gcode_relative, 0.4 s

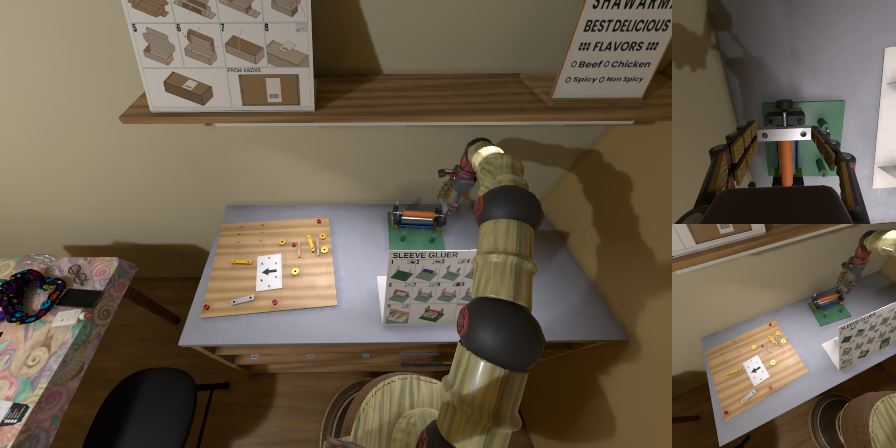R 843 -83 157, 4 5 -100, -99 -15 -5, 83. Base. Camera 55 208 932, 60 14 -79, 22 -98 0

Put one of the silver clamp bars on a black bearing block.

G91 G1 X0.0 Y-0.9 Z-11.5 A0.0 B0.0 C0.0 S73.6
